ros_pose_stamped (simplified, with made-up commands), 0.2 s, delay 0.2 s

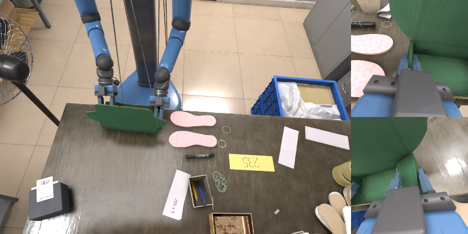R 483 -94 63, 78 7 -62, -4 -98 -17, 47. L 511 155 40, 88 -2 -48, -5 -100 -5, 13. Base. Camera 980 225 973, -47 1 -88, -6 100 5
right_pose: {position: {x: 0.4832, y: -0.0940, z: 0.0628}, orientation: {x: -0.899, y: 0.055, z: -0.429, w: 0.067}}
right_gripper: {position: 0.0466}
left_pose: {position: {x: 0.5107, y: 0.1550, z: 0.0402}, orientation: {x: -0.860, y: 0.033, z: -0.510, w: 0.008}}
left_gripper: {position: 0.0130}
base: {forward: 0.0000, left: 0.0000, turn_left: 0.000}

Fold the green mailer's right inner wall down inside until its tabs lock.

right_pose: {position: {x: 0.5010, y: -0.0928, z: 0.0518}, orientation: {x: -0.898, y: 0.017, z: -0.440, w: -0.012}}
right_gripper: {position: 0.0462}
left_pose: {position: {x: 0.5103, y: 0.1539, z: 0.0374}, orientation: {x: -0.855, y: 0.052, z: -0.516, w: 0.015}}
left_gripper: {position: 0.0072}
base: {forward: -0.0001, left: 0.0000, turn_left: 0.000}
